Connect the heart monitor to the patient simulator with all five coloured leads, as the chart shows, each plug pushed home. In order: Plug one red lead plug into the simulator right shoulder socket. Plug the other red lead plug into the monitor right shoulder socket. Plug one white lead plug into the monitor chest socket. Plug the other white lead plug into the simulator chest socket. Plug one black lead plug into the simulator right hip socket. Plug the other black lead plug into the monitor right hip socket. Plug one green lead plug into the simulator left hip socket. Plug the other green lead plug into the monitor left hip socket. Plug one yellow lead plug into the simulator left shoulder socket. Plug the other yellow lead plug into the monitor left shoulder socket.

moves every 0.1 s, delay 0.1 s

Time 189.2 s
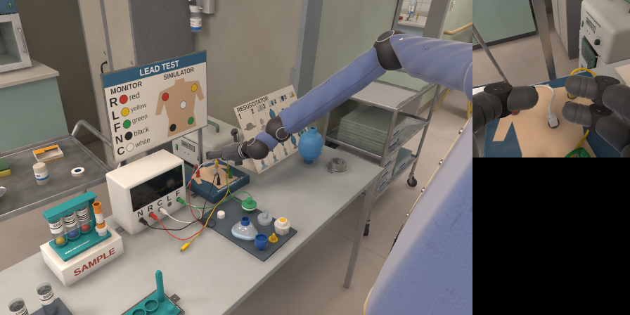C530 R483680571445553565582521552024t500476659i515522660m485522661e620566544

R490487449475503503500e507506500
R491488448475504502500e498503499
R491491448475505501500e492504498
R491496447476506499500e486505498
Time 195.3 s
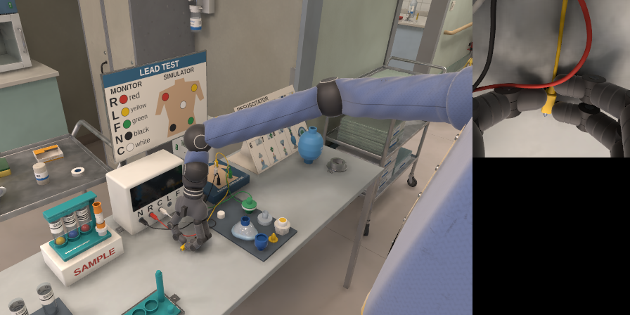C530 R463711480488598481588501453005t500483659i515510661m485512660e574597523

hold
Rt500505498
Ri500497498
Rt500505498m500495498
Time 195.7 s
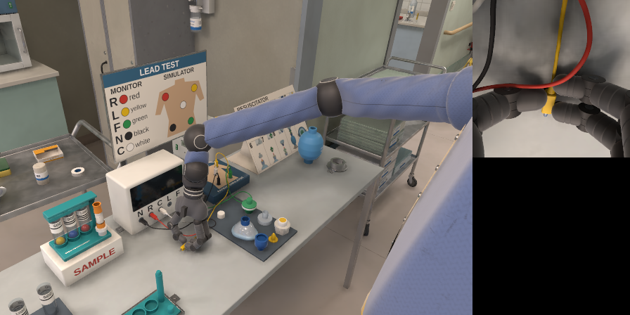C530 R463711480488597481588501453004t500484659i515510660m485512660e574597523

Rt500506497i500496498
hold
Rm500494497
Rt500507496i500495497m500493497
hold
R501498497500501500500
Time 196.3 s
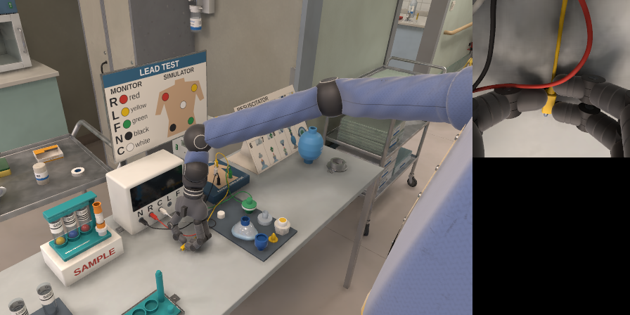C530 R463711480488597481588501453004t500485659i515510660m485512660e574597523

R505488489501503500500t500508496i500494497
R508477483503506500500t500509495m500492496
R507467489506514502500
R504464500508523504500t500510494i500493496m500490495
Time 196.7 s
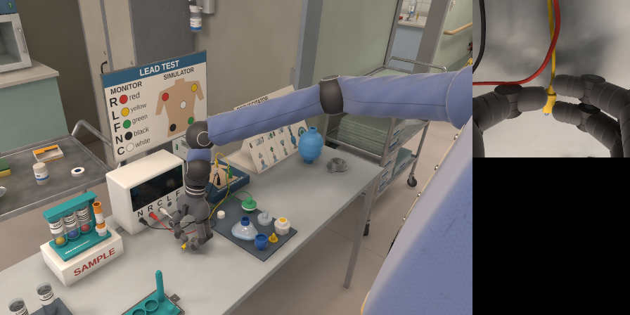C530 R465705476487598485584503446003t500485659i515510660m485512661e575596524

R501466509508528506500
R499472514506530506500
R497479517503530505500t500511493i500492495m500489494
R495486518501530504500e501495502
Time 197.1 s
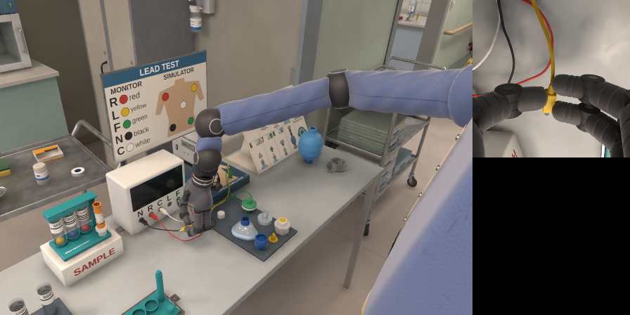C530 R465691482475597504549517414003t500485659i515510660m485512661e581592528

R494494520499531503500t500512493i500491495e495485502
R493500521497531502500e493488500
R492504523495530501500t500513492i500490494m500488493
R492508523494530500500
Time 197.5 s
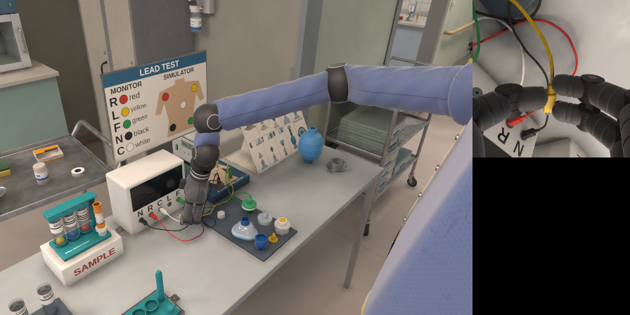C530 R462690492476596512505513401003t500485659i515509660m485512661e579589528

R491510523494530500500t500514491m500487492e490502494
R490510523494530500500e487494495
R488511524496530501500e488501493
R486512522497529502500t500515491i500488494m500485492e488511490
